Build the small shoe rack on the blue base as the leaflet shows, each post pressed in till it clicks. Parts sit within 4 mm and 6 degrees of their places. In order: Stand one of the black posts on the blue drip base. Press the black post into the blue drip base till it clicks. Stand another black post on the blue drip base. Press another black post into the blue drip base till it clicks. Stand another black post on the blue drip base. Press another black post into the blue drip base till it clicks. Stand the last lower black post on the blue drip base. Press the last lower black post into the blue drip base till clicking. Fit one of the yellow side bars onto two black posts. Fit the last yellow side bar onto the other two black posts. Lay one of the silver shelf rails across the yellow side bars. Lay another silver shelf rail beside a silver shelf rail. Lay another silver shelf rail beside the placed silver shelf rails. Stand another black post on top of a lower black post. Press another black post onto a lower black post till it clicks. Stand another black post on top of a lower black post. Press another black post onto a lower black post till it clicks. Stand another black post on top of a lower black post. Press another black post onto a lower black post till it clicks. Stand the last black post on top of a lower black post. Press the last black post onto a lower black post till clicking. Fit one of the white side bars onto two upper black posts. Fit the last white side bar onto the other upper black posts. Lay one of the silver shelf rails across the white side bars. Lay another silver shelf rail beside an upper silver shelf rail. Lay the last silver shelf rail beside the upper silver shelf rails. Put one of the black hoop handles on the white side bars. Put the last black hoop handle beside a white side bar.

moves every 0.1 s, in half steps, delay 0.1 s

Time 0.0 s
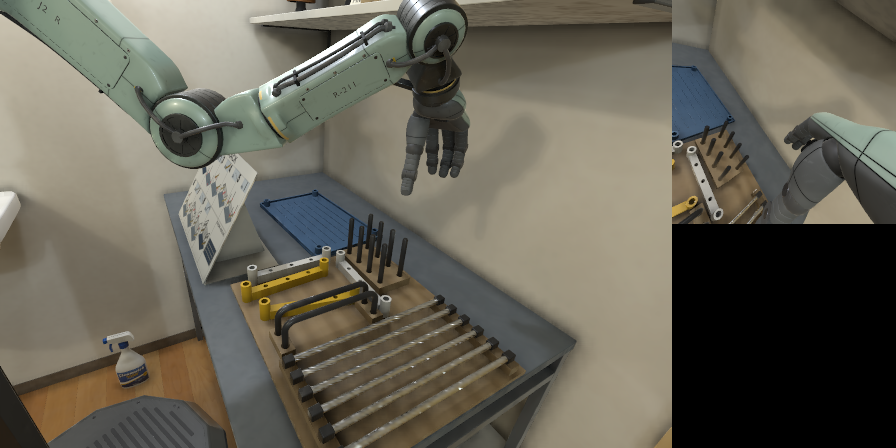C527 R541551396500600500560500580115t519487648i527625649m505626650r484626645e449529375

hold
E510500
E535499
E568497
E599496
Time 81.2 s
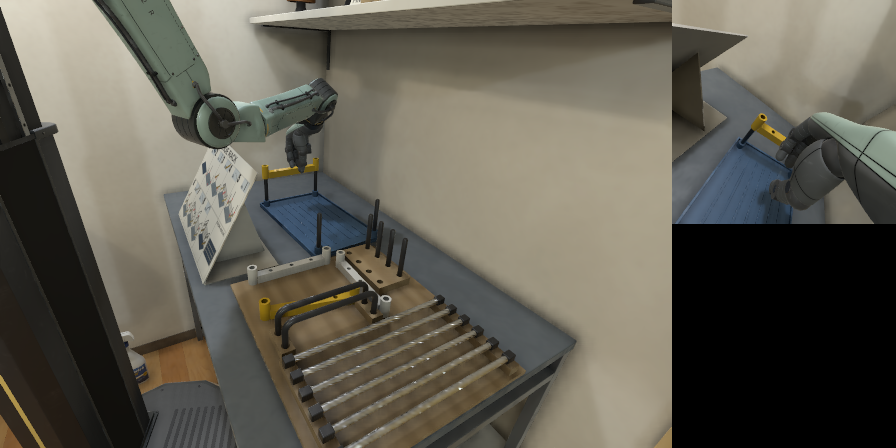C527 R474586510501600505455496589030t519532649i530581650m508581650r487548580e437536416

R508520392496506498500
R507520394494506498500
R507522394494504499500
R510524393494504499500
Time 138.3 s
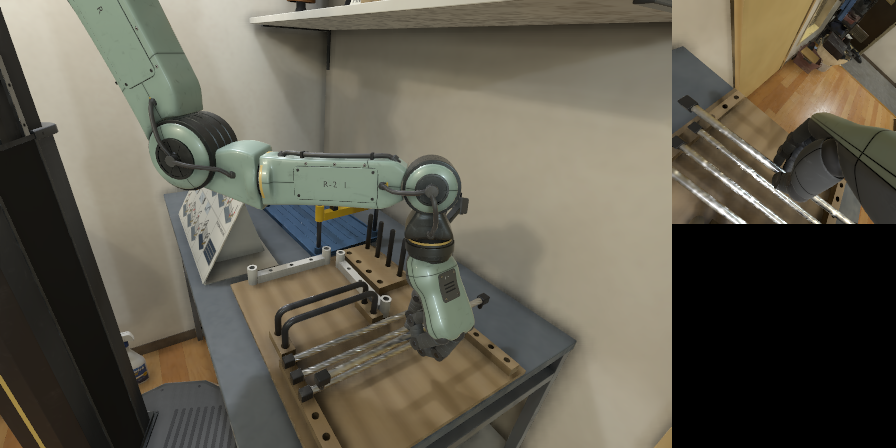C527 R538603355477591536550542424007t520543648i531569650m509569650r486551567e448537375

R522458595502474501500
R517464601501472503500
R510468602503474503500
R506470605504474502500
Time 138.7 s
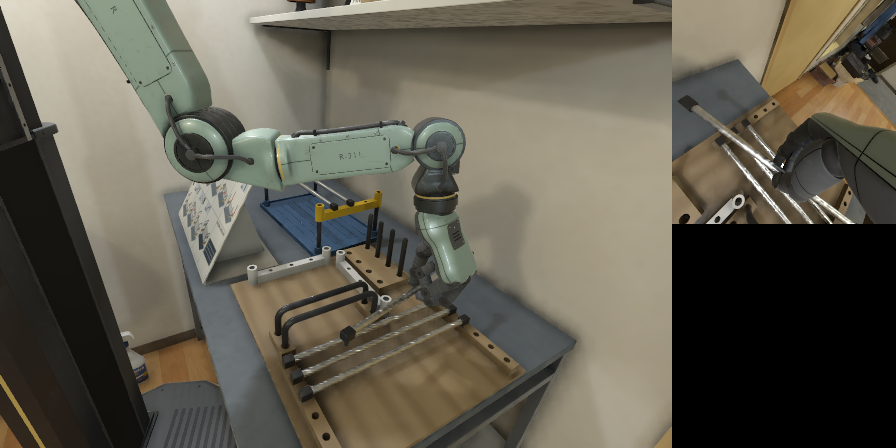C527 R542594375470590531563543435007t520543648i531569650m509569650r486551567e452536380

R504474606503472499500
R498478606502472501500
R495480607504472502500
R490482607504470502500
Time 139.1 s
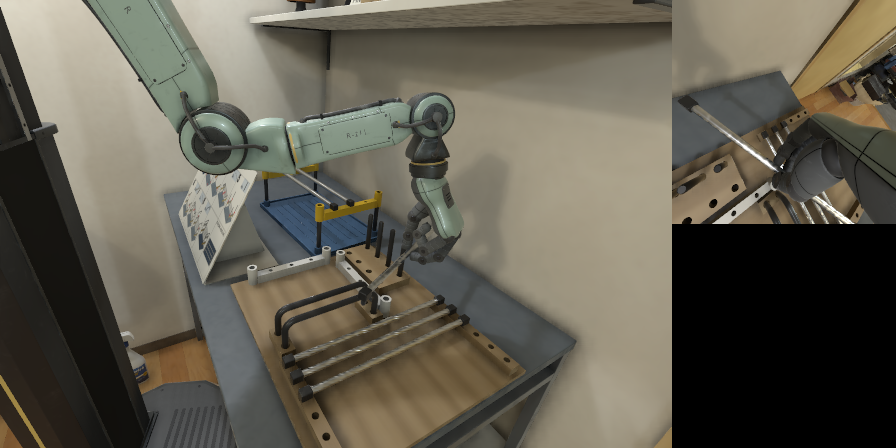C527 R542588398464590524574544450007t520543648i531569650m509569650r486551567e453535387

R486486607502470501500
R482486606503472499500
R480488607503472499500
R476490605502470501500
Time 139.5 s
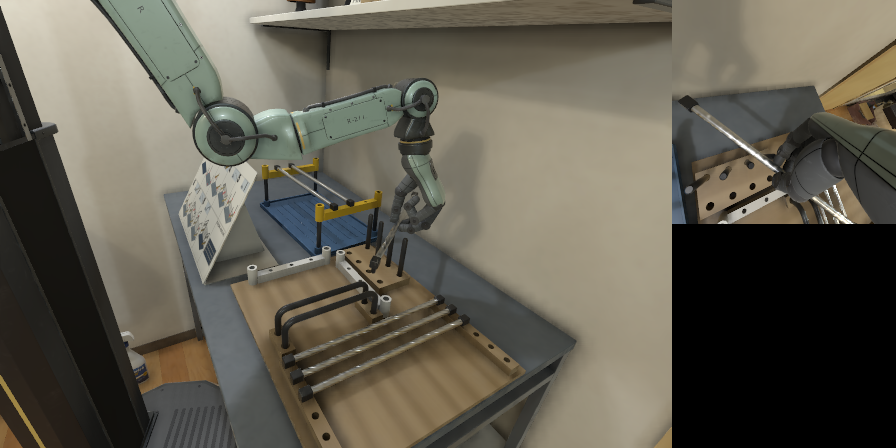C527 R539584424458590516585544470007t520543648i531569650m509569650r486551567e454534397

R473494606502470501500
R470496605504470500500
R466496603504470500500t500514495m498491495r500501500
R464496602502470501500
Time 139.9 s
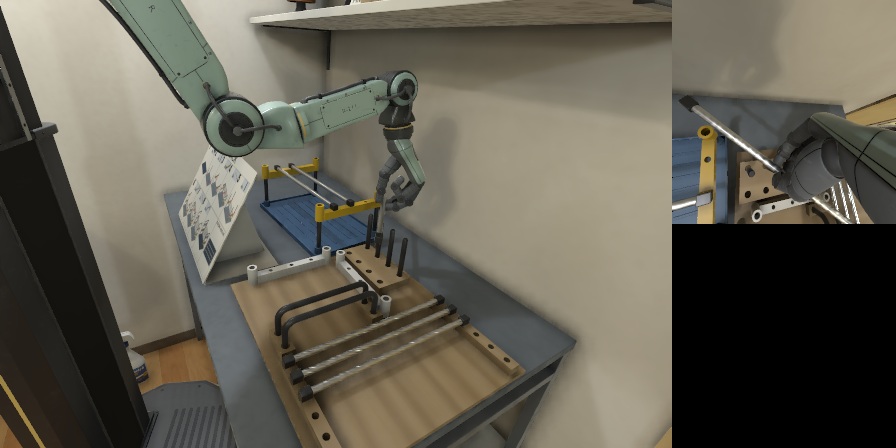C527 R532583447456589506589545492007t520543648i531569650m509569650r486551567e454532406

R462498601500470500500
R458500602503470499500
R456498601503472499500
R451500597503472499500
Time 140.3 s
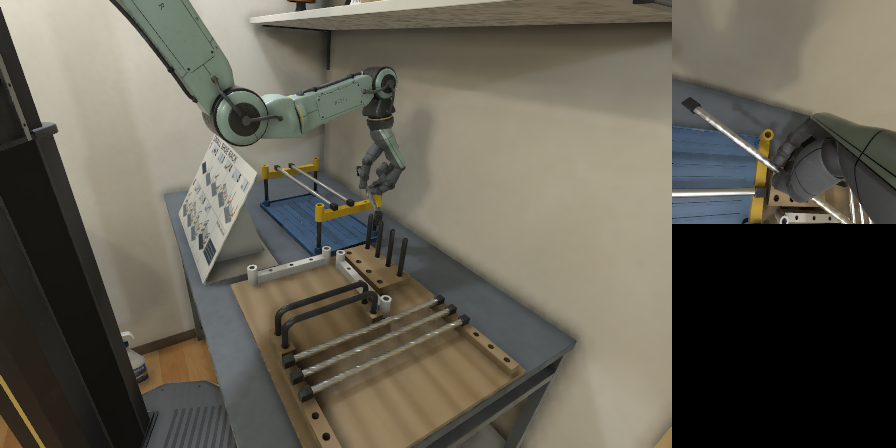C527 R525583467456590497589544510007t520543648i531569650m507568649r486552567e453531413

R450500596503472497500
R449500598502472496500
R447500597501472498500
R446498594502472496500
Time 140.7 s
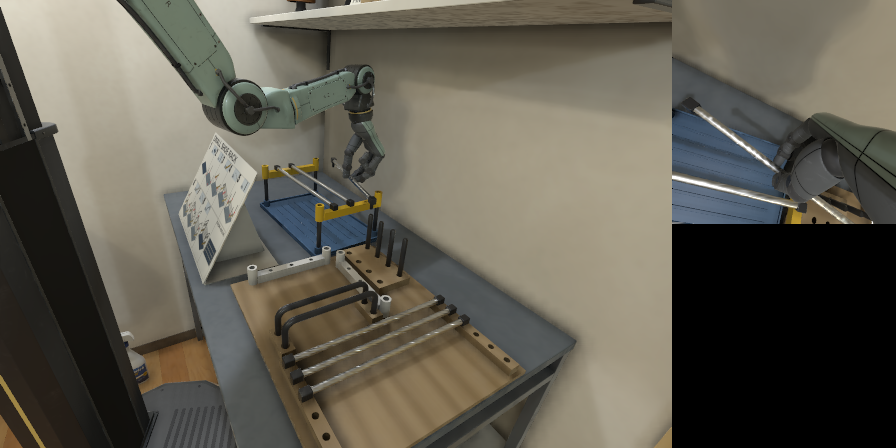C527 R514583488459590488585543529007t519543648i531569650m507568649r486552567e451528423

R447498586502474496500
R462500568502476494500
R477506547502480494500
R492514523502488496500
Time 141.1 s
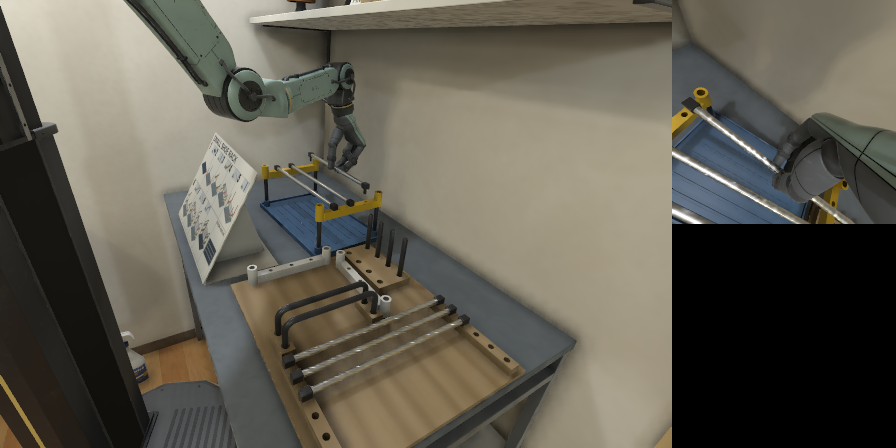C527 R503583507465591480579540546007t519543648i531569650m507568649r486552567e449524432

R500520504503494497500
R503514499503498499500
R501504498
hold
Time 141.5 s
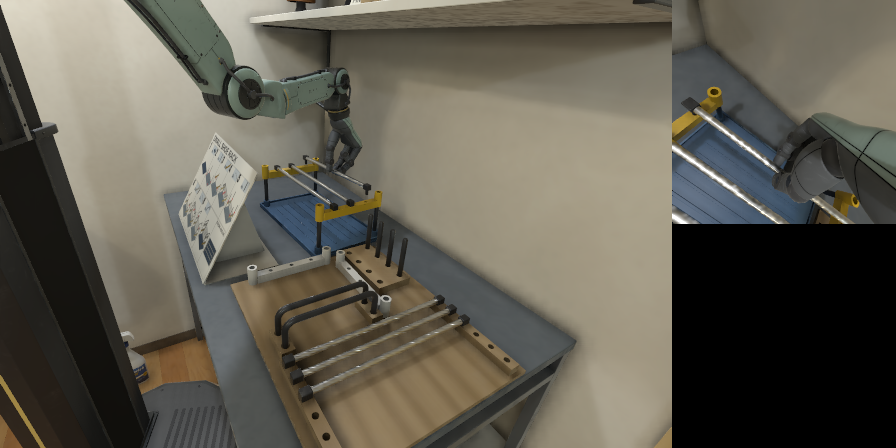C527 R502587510468592479576538552007t519543648i531569650m507568649r486552567e448523433

hold
R500504500501500503500
R500510500502498505500
R500510500504498506500
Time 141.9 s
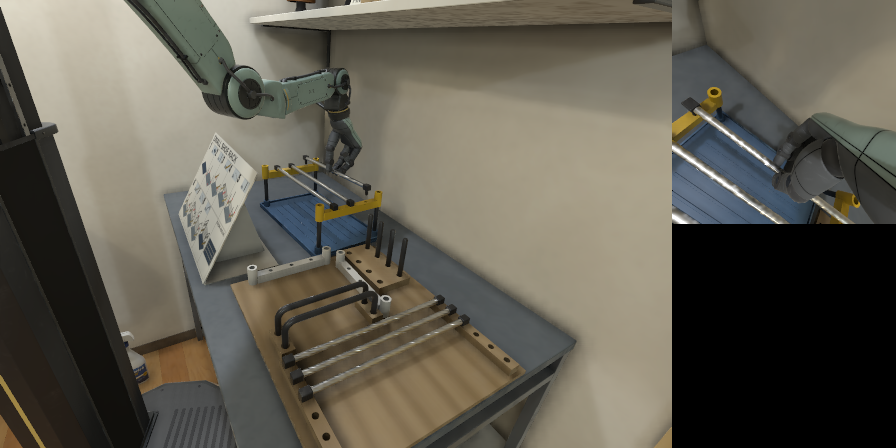C527 R502587510467592479576539552007t519543648i531569650m507568649r486552567e449523433

R500508500504500506500
R500506500
hold
hold
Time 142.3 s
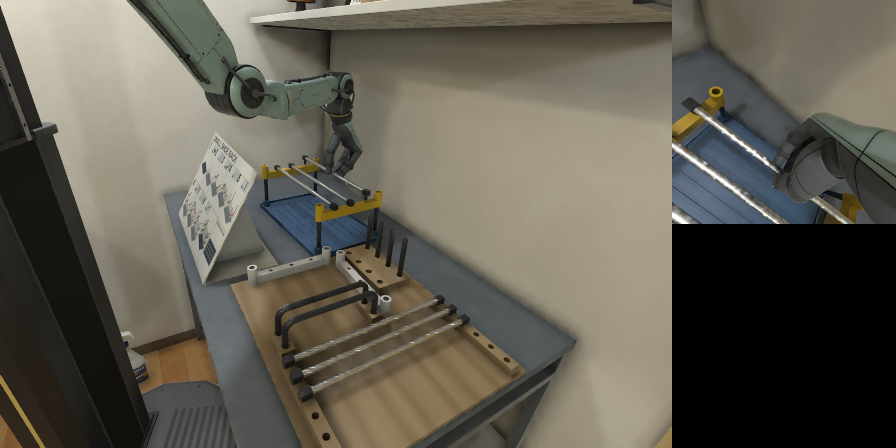C527 R502589510464591481574541553007t519543648i531569650m507568649r486552567e450523433

hold
R500498500
R502498501
R502502501
R500506500t499514496m500492497
R500506500
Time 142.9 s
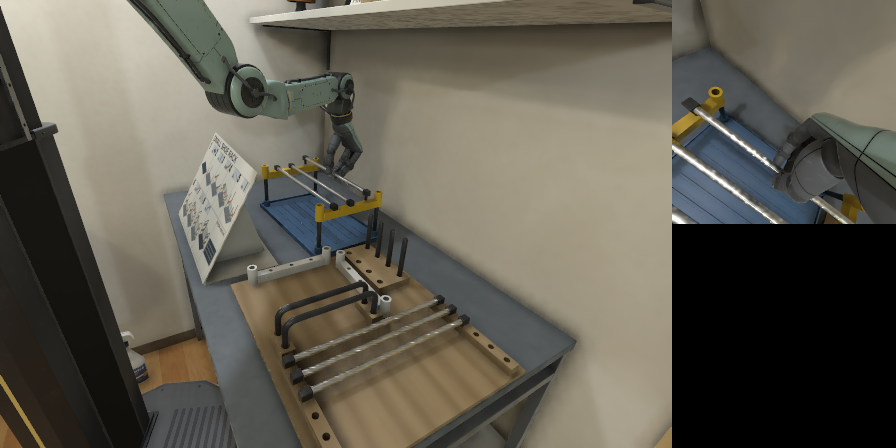C527 R502589510464591481574541553007t519543648i531569650m507568649r486552567e450522433

R500506500
R500506500
R500506500
hold
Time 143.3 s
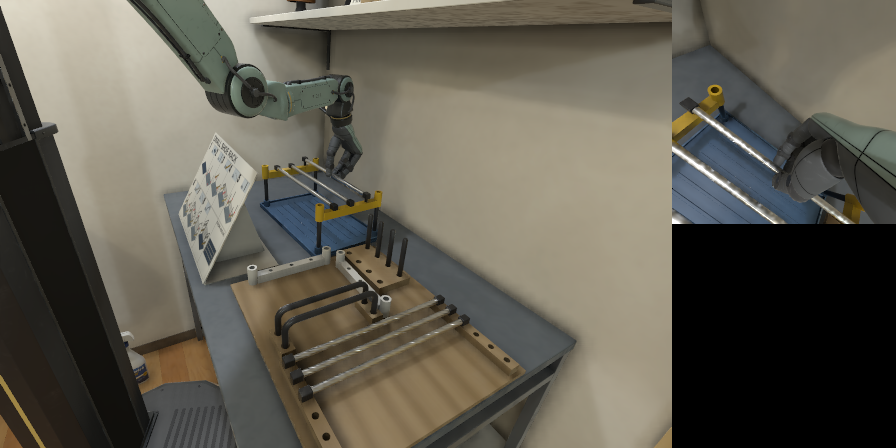C527 R502591510464591481574541553007t519542649i531569650m508568649r486552567e450522433

hold
hold
R500502500
R498504499
R500506500
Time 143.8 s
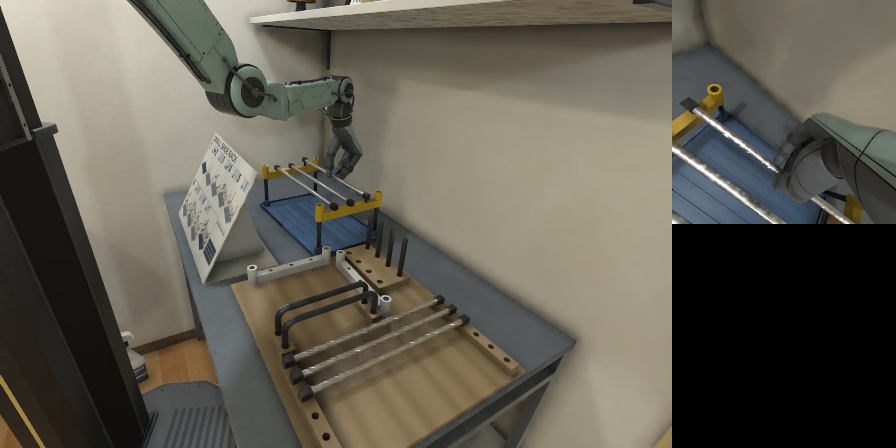C527 R502591510464591481574541553007t519542649i531569650m508568649r486552567e450522433

R500508500
R500508500
R501508498
R501506498t500507498i499497499m500496498
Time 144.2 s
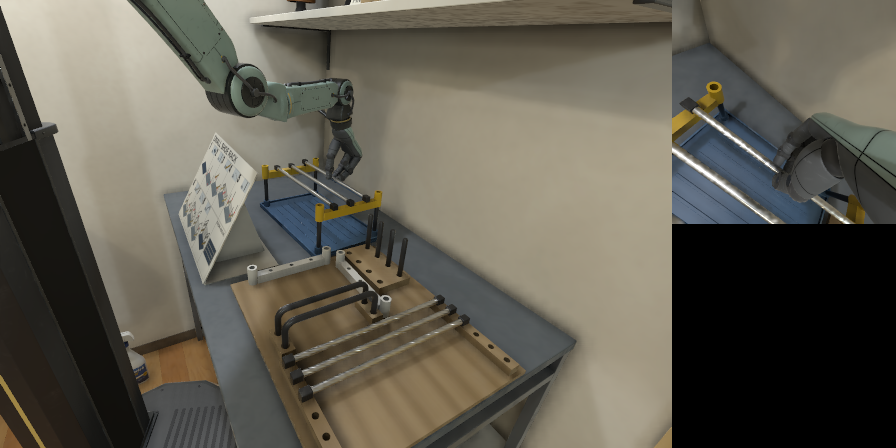C527 R502593510464591481574541553007t519542649i531569650m508568649r486552567e450522433

Rt499500500i500499500m500499500
Rt500499500i500501500m500501500
hold
Rt500500499i500501500m500501500
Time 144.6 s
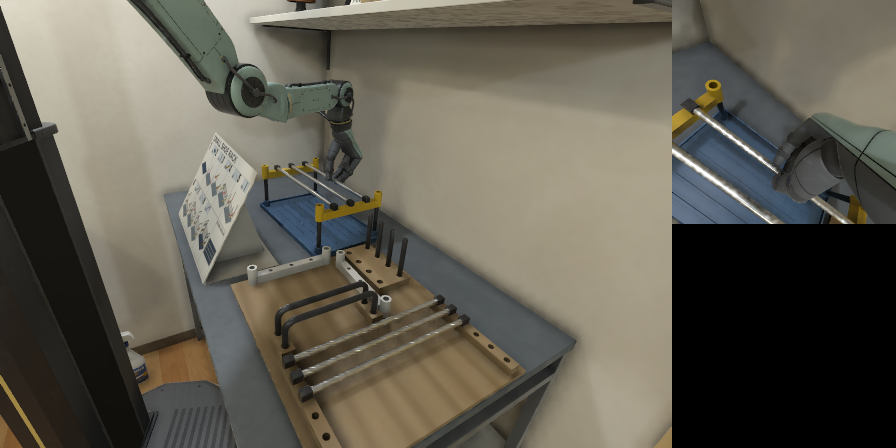C527 R502594510464591481574541553009t519541649i531570650m508569650r486552567e450522433

Rt500499500i500501500m500501500
Rt500495500i500505500m500506500r500500501
Rt500493500i500507500m500508500r500498505
Rt500495500r500499506
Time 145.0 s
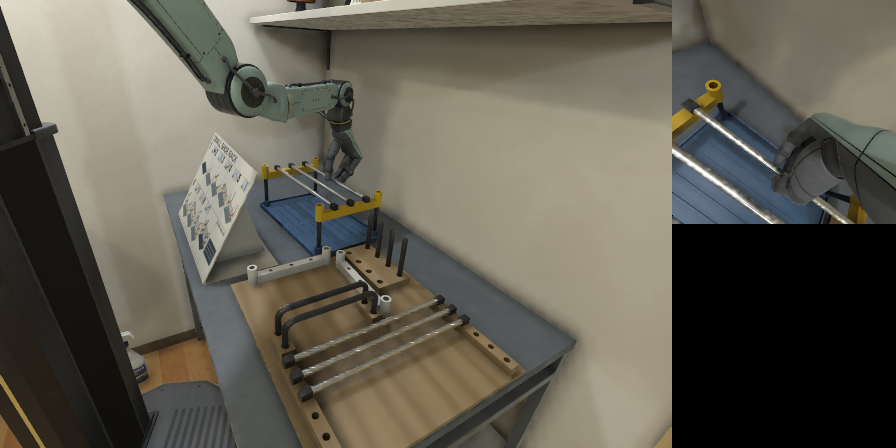C527 R502594510464591481574540553019t519536649i531574650m508574650r486552569e450522433

Rr500499506
Rr500499506
Rr500498505
Rr500498504
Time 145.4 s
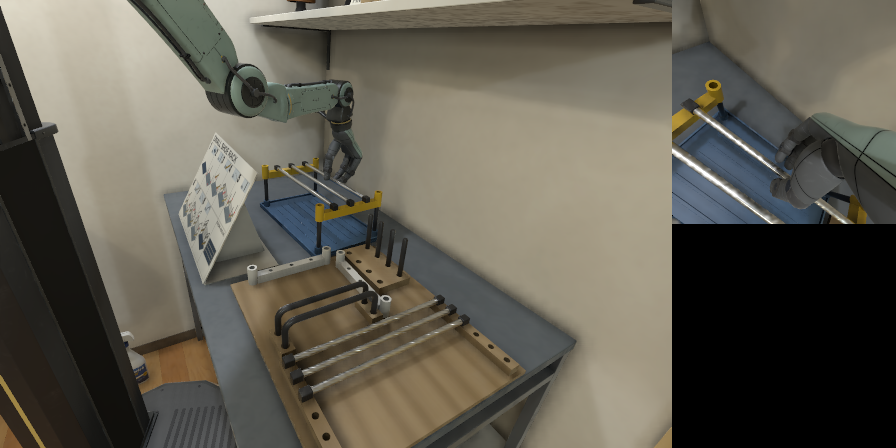C527 R502594510464591481574540553025t519534649i531578650m508578650r487550576e450522433

Rr500499503
hold
hold
R500490500
R502480501
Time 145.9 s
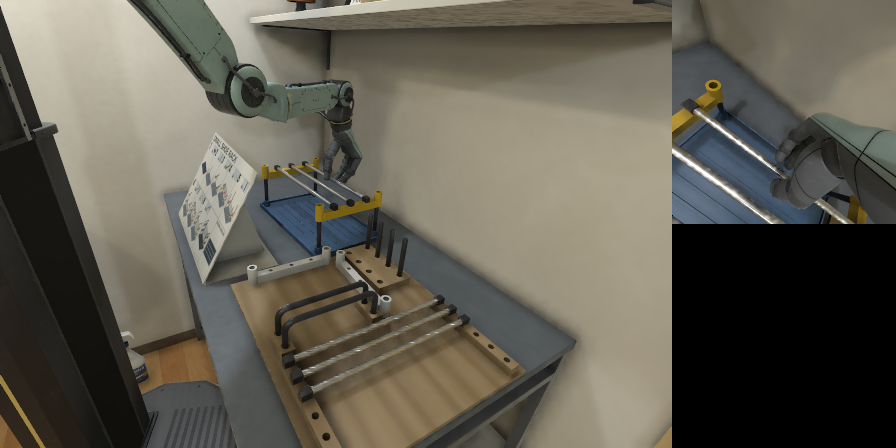C527 R502594510464591481574541553025t519534649i531578650m508578650r487548580e450522433

R504476502
R504478502
R502488501
hold
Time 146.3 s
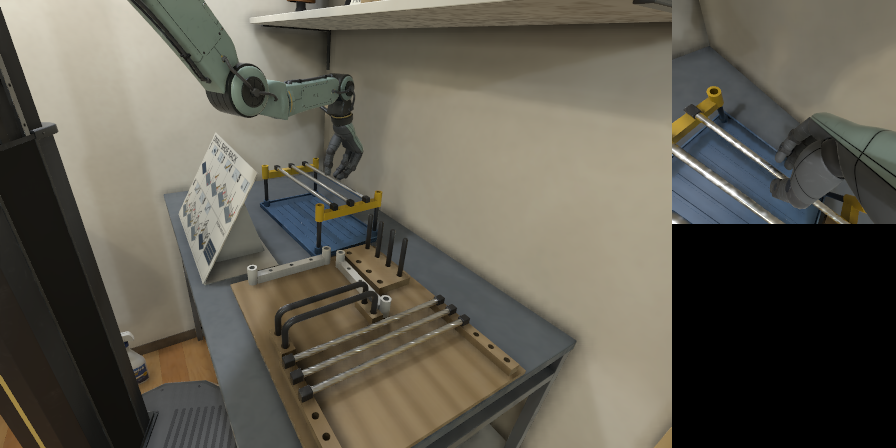C527 R503589510464591481574540553025t519534649i531578650m508578650r487548580e450522434

hold
hold
Rt500496501i499507502m500496497
Rt500481503i497523504m499482483
Rt500465501i494537501m499475463
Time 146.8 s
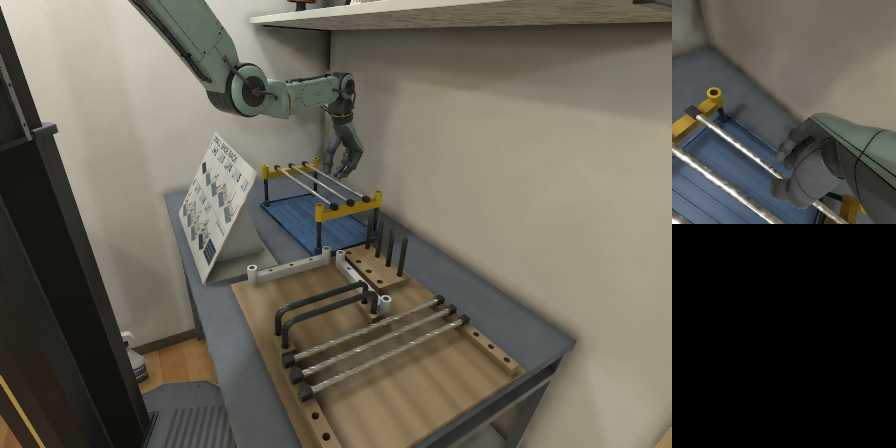C527 R503589510464591481574541553026t519533649i530579650m508577649r487548580e450522434

Rt500460498i491538496m499480449
Rt501470496i493525495m501492462
Ri495512497
Rm501500494
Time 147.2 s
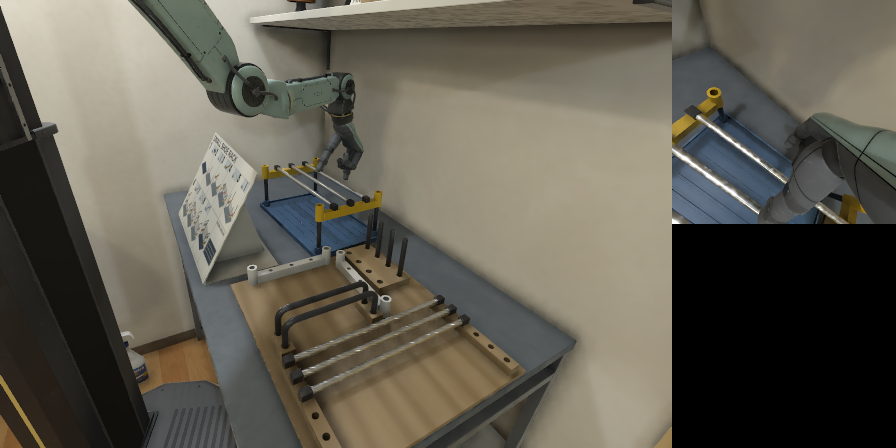C527 R503589510464591481574540553075t519492649i522622650m507551598r487548580e450522434

Rm500501495
hold
hold
hold
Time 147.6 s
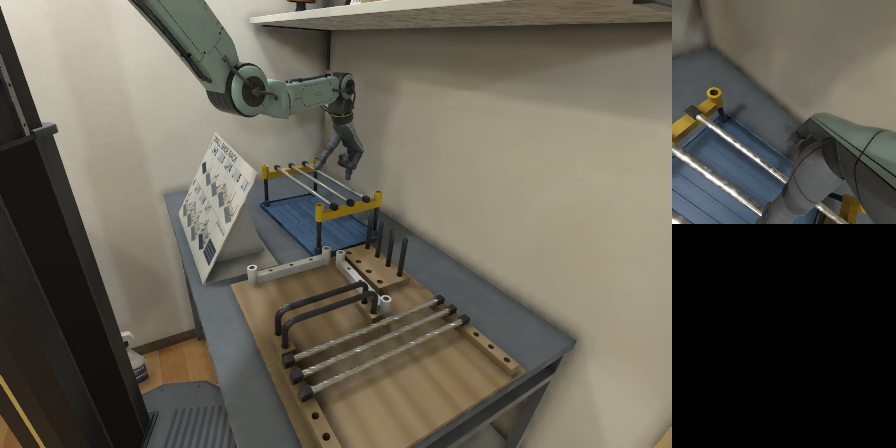C527 R503589510464591481574540553083t520487647i520625648m508553590r487548580e450522434

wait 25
R502486490502500494500
R508472477507500490500
R516468453508500486500
R526472431509500484500t500502501i500491502
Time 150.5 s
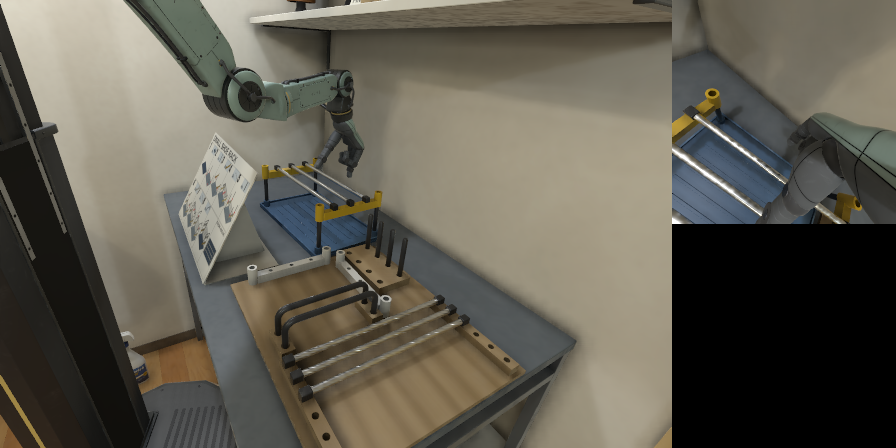C527 R504586508468593483576536554083t520487647i520625648m508553589r487548580e448525430

R537476416510502482500t500505501i500488502
R543480405511502481500t500508501i500486501
R543484401511504481500t500511501i500488500
R541488400510504482500t500510500i500489500
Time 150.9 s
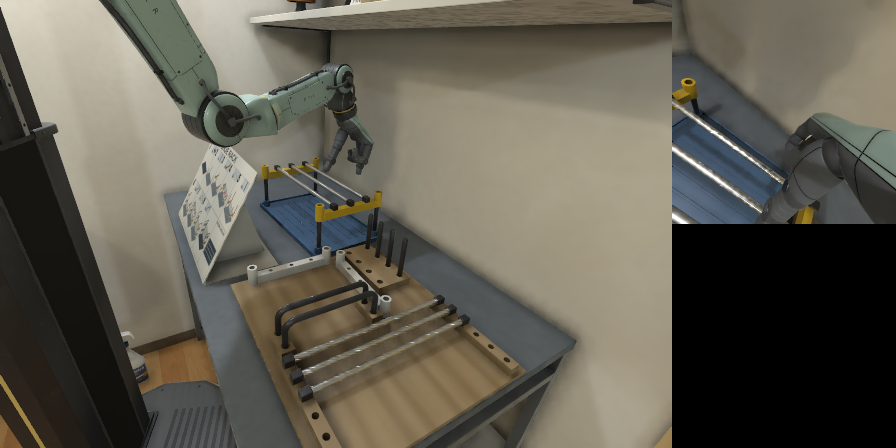C527 R512581491481598491580521556073t520491648i520613650m508553589r487548580e442534415

R541496402507504483500t500507499i500490500
R539506401505504483500t499505498i499490500
R534522401505506485500t499507500i499489500
R530534406506506487500t500510500i500489500
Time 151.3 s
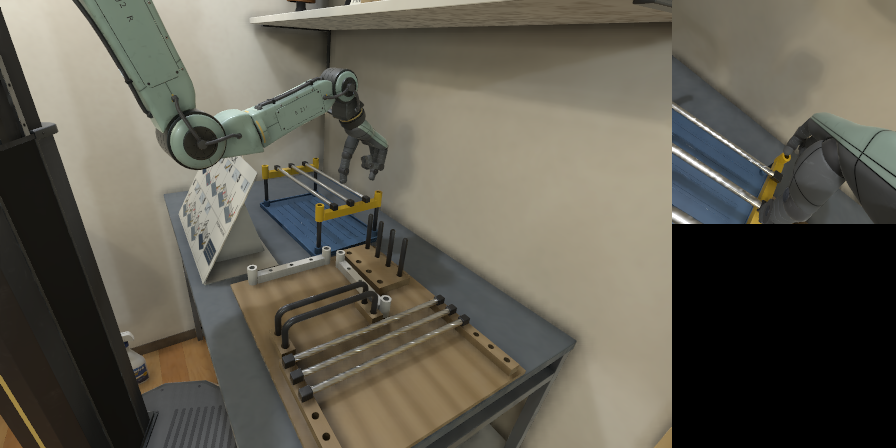C527 R521579470494600499584506554055t520502649i520599650m508553589r487548580e435540401

R524540421505504489500t500511500i500489500
R516542437503504488500t501511500i501489500
R510540461501504492500t500511500i501489500
R504532480500504496500t500511500i500496500
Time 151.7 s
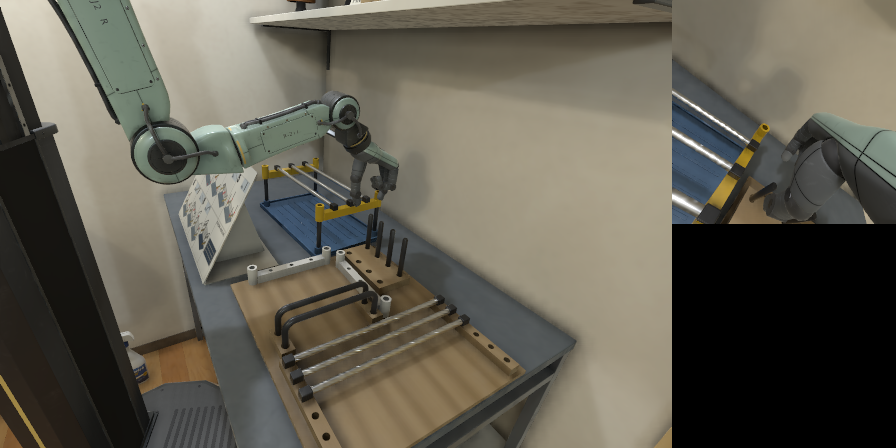C527 R527588453503600503586496551036t519514649i520586650m508552589r487548580e427543392

R502518494t500511500i500496500
Rt500510500
Rt500502500i500499500
Rt500503499i500494499m500500499r500500499
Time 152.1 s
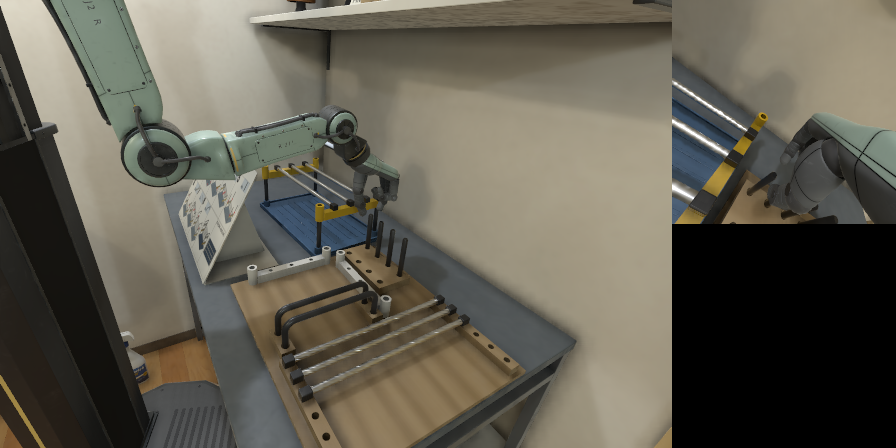C527 R528592450505600503587495549020t519527649i520580650m508552589r487548580e425544391

Rt500501500i500499500m500500501r500500499
Rt500504500m500500501r501500500
Rm500500501r500500501
R500502500501500498500t500501500i500498500
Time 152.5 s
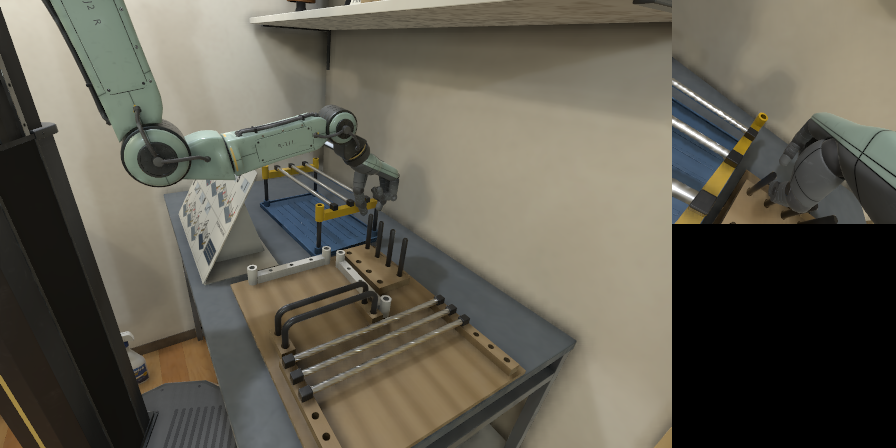C527 R528592450505600503587495549016t520530648i521578650m508552590r487548579e425544391

R497512501t501507498i501492498m500500498r499500498
R496522500t500501500i499500500m501500500r500500499
R497526501t500502500i500499500m501500500
R500526500t500505499i501496499m500500498r500500498
